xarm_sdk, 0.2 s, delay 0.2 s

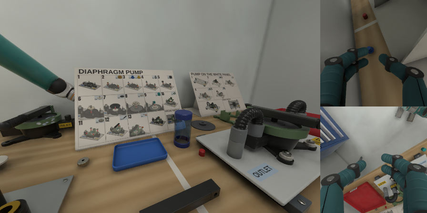R 404 -399 322, 1 -1 -100, -33 94 -1, 27, tips 0 -23 146, 12 22 147, -12 22 147. L 518 545 58, 65 -48 -59, -74 -55 -38, 18, tips 0 18 145, 12 -17 147, -12 -17 147. Base. Head 30 15. Camera 189 47 228, 84 48 -26, 50 -87 0
right.set_servo_cartesian([404.0, -399.2, 322.0, -179.4, 0.2, -160.9])
right.set_gripper_position(183)
right.move_thumb(0.0, -22.5, 145.6)
right.move_index(11.5, 21.9, 146.8)
right.move_middle(-11.5, 21.7, 146.7)
left.set_servo_cartesian([518.3, 544.9, 58.4, -146.8, -45.4, -78.7])
left.set_gripper_position(123)
left.move_thumb(0.0, 18.1, 145.0)
left.move_index(11.5, -17.3, 146.9)
left.move_middle(-11.5, -17.3, 147.1)
base.move(0.0, 0.0, 0.0)
head.move(30.0, 15.1)

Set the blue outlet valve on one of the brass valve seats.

right.set_servo_cartesian([403.8, -399.2, 322.0, -179.4, 0.2, -160.9])
right.set_gripper_position(186)
right.move_thumb(0.0, -22.2, 145.6)
right.move_index(11.5, 21.8, 146.8)
right.move_middle(-11.5, 21.6, 146.7)
left.set_servo_cartesian([521.1, 543.8, 57.1, -146.7, -45.3, -78.7])
left.set_gripper_position(122)
left.move_thumb(0.0, 18.2, 145.0)
left.move_index(11.5, -16.8, 147.3)
left.move_middle(-11.5, -17.3, 147.3)
base.move(-0.3, 0.0, 0.0)
head.move(29.8, 15.0)
